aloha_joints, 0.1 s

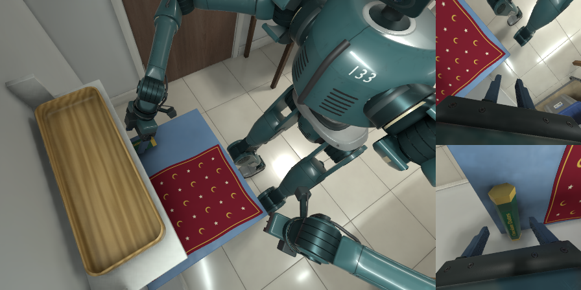R joints 81 47 -101 96 -123 58 -120, 565 -225 833, 47 1 -88, -3 100 0, 85. L joints 109 65 -122 128 -83 68 -85, 334 229 890, -8 -16 -98, -60 79 -8, 30. Torso joints 366. Base. Camera 528 186 1503, -26 -35 -90, -87 49 5
[1.906, 1.136, -2.127, 2.228, -1.456, 1.191, -1.489, 0.28, 1.418, 0.814, -1.759, 1.684, -2.152, 1.006, -2.089, 0.77, 0.366, 0.000, 0.000, 0.000]

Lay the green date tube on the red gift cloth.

[1.906, 1.136, -2.127, 2.227, -1.455, 1.192, -1.489, 0.28, 1.405, 0.802, -1.761, 1.659, -2.159, 0.990, -2.093, 0.77, 0.366, 0.000, 0.000, 0.000]
